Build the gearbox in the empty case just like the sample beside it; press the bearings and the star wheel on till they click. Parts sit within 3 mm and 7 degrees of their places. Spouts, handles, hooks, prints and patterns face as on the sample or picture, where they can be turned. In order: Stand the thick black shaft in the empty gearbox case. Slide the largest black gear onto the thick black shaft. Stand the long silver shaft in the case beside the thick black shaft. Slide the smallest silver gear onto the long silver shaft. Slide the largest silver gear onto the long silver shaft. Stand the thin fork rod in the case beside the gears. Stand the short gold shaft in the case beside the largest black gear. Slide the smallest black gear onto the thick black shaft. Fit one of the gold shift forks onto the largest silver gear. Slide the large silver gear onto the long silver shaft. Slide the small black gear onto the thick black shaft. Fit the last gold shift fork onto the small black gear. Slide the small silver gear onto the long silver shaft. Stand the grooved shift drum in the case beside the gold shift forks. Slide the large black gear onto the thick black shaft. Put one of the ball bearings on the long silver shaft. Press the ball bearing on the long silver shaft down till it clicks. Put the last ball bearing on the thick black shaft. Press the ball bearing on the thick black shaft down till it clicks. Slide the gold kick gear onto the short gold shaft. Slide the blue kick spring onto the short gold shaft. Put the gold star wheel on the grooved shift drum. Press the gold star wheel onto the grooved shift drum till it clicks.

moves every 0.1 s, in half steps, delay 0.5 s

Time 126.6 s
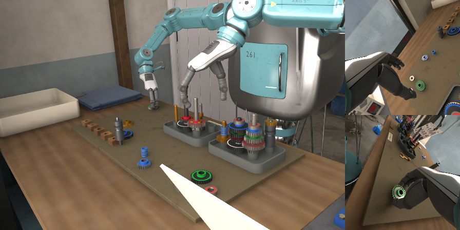C520 R474595559500600500518500402038t515517624i524571625m506571625e503513633 L516550424500600501595499532079t515500624i524406625m506406625e609507408

R546460400
R546464400e452532444
R546464400e448528431
R546462400e446524420
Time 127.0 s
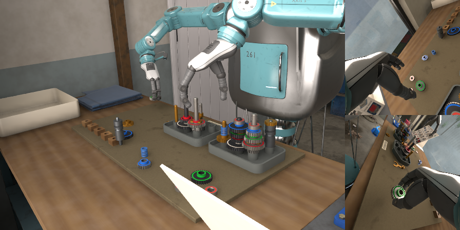C520 R478582550500600500518500402038t515517624i524571625m506571625e503511634 L516550424500600500595499532079t515500624i524406625m506406625e609507408

R549464400
R549464400
R546464400498500499500
R546462400
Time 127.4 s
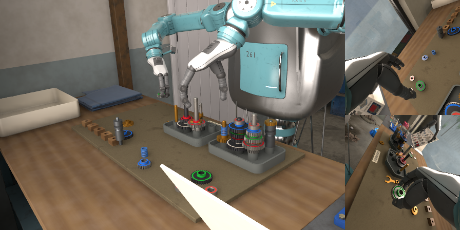C520 R488574530500600500518500402038t515518624i524571625m506571625e495517625 L516550424500600500595499532079t515500624i524406625m506406625e609507408

R546462400
R546464400
R547468403
R544474411e499488394
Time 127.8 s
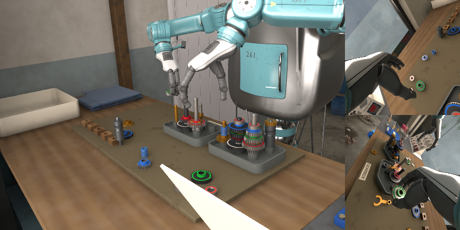C520 R498567509500600500518500402038t515518624i524571625m506571625e484523606 L516550424500600500595499532079t515500624i524406625m506406625e609507408

R537486423
R523502450
R512514477
R502512494t500515498i500492499
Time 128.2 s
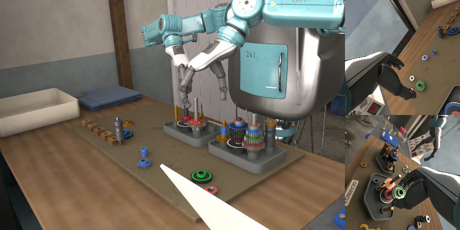C520 R507559488500600500518500402038t515518624i524571625m506571625e478525582 L516550424500600500595499532079t515500624i524406625m506406625e609507408

R501506498
hold
hold
R500500500
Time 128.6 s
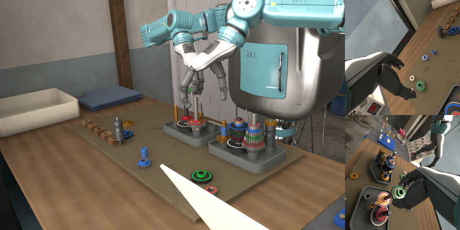C520 R514558475500600500518500402038t515518624i524571625m506571625e479523564 L516550423500600500595499532079t515501624i524406625m506406625e609507408

hold
hold
hold
R500502500
R503506502
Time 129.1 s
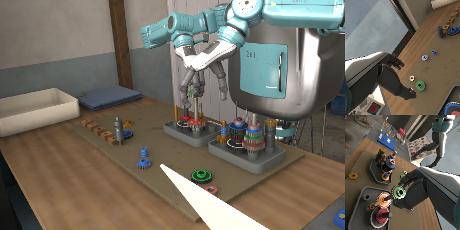C520 R514559474500600500518500402038t514517625i525570626m507571625e479524563 L516550424500600501595499532079t515500624i524406625m506406625e609507408

R503510502
R500510503
R499512502
R500510500
R500506500t502515497
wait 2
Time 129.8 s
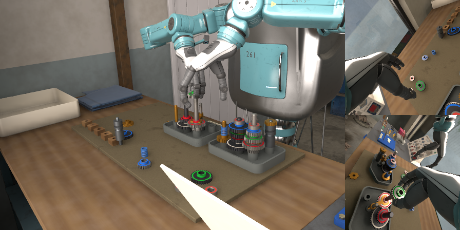C520 R514560474500600500518499402038t514517625i525570626m507571625e479525563 L516550424500600501595499532079t515501624i524406625m506406625e609507408

R500502500
R500516500
R500532500
R500550500
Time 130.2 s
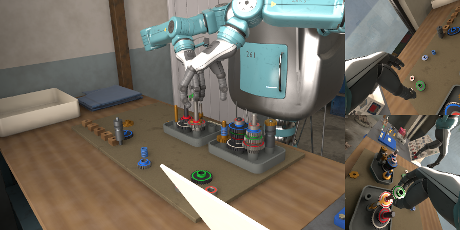C520 R514562475500600500518500402038t514517624i525570626m507571625e479526564 L516550424500600501595499532079t515500624i524406625m506406625e609507408

R502562501
R500560500
R500548500
R500530500
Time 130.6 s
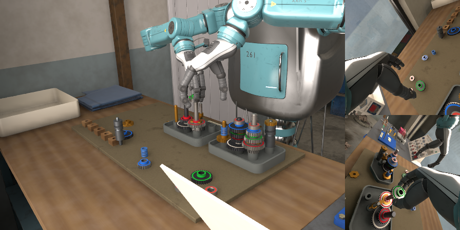C520 R514564475500600500518500402038t515518624i525571626m507571625e480527564 L516550424500600500595499532079t515500624i524406625m506406625e609507408

R500516500
R500506500
hold
hold
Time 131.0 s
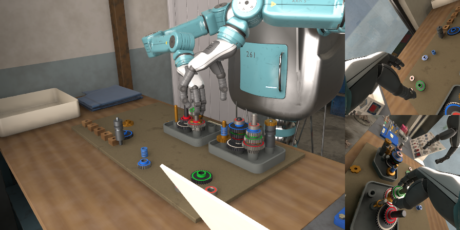C520 R514576475500600500518500402038t515518624i525571626m507571625e481534565 L516550424500600501595499532079t515501624i524406625m506406625e609507408

Rt501507499i499496499m500497499
R500498500t500500501i500499500m500499500
Rt500499500i500501500m500501500
Rt500499500i500502500m500502500
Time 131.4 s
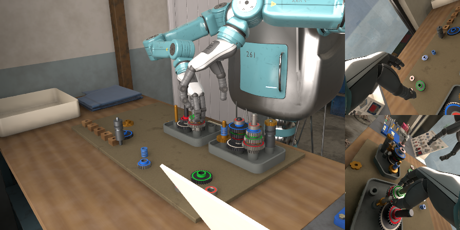C520 R514580475500600499518499402038t515518624i525571626m507571625e482536565 L516550424500600500595499532079t515501624i524406625m506406625e609507408

Rt500499500i500503500m500503500
Rt500498500i500503500m500503500
Rt500493500i500510500m500509500
Rt500495500i499509500m500509500
Rt500497500
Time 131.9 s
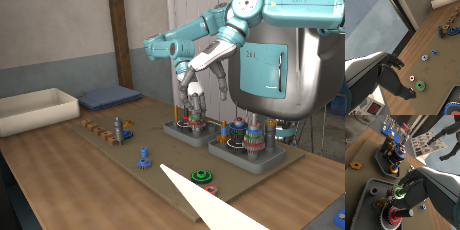C520 R514579475500600500518500402041t515515625i525572626m507572625e482535565 L516550424500600501595499532079t515500624i524406625m506406625e609507408

hold
R500492500t500501500 L500510497500502500500t500495500i500506500m500505500
R500478500 L496528492500508500500
R498456503500502500500 L492552487500516500500m500505500
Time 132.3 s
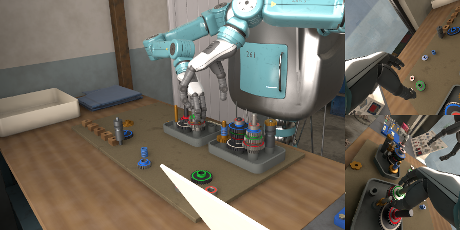C520 R514579475500600500518500402055t515510625i525580626m507580625e482535565 L516550424500600500595499532079t515501624i524406625m506406625e609507408

R494432508500504500500e488456499 L490574483500522500500t500499500m500501500
R487418522500510500500e484450516 L490586480500524500500t500494500i499504500m500503499
R473414542500520500500 L489590477500524500500t500499500i500501500m500501500
R460424563501530498500 L488592479500522500500t500494500i500503500m500503500
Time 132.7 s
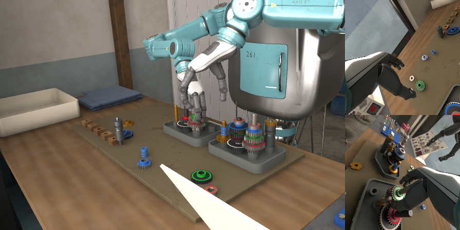C520 R514578475500600500518499402057t515510625i524583626m507583625e482535565 L516551423500600500595499531075t515498625i524409625m506408625e609507408

R451438576503536500500 L489592485499520502500t500501500i500498500m500500501e490538507
R446452582503538500500 L494586488499516502500
R445458584502538501500 L496572492502510501500m500499500
R447462585500538500500 L498554496
